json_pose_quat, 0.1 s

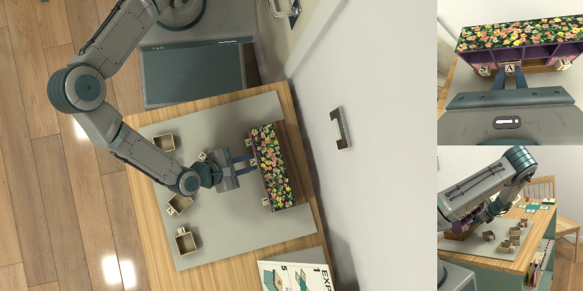R 522 162 873, -15 80 -58, 98 18 0, 20. Camera 559 80 2214, -7 0 -100, 9 100 -1
{"arm": {"position": [0.522, 0.162, 0.873], "rotation": [0.353, -0.570, -0.682, -0.293], "gripper": 0.020}}

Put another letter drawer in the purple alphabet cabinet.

{"arm": {"position": [0.521, 0.166, 0.873], "rotation": [0.353, -0.570, -0.682, -0.294], "gripper": 0.019}}
